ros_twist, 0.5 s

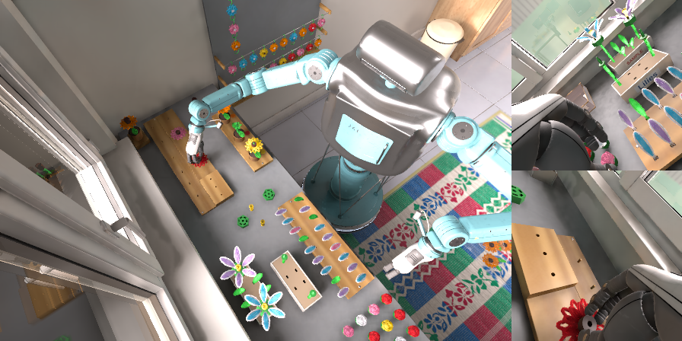R 516 -533 71, 0 0 -100, 98 21 0, 17, tips 15 31 124, 24 63 125, 6 63 124. L 471 311 202, 0 0 -100, -97 25 0, 28, tips 15 -25 124, 24 -68 126, 6 -68 125. Base. Camera 880 120 1248, -35 -31 -88, -62 78 -3

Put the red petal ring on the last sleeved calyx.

right_twist: {linear: {x: -0.163, y: 0.015, z: 0.160}, angular: {x: 0.00, y: 0.00, z: 0.00}}
right_gripper: {position: 0.001}
right_thumb: {thumb_x: 0.002, thumb_y: 0.005, thumb_z: -0.001}
right_index: {index_x: 0.001, index_y: -0.003, index_z: 0.001}
right_middle: {middle_x: 0.000, middle_y: 0.000, middle_z: 0.000}
left_twist: {linear: {x: 0.000, y: 0.000, z: 0.000}, angular: {x: 0.00, y: 0.00, z: 0.00}}
left_gripper: {position: 0.028}
left_thumb: {thumb_x: 0.000, thumb_y: 0.000, thumb_z: 0.000}
left_index: {index_x: 0.000, index_y: 0.000, index_z: 0.000}
left_middle: {middle_x: 0.000, middle_y: 0.000, middle_z: 0.000}
cmd_vel: {linear: {x: 0.000, y: 0.000}, angular: {z: 0.000}}
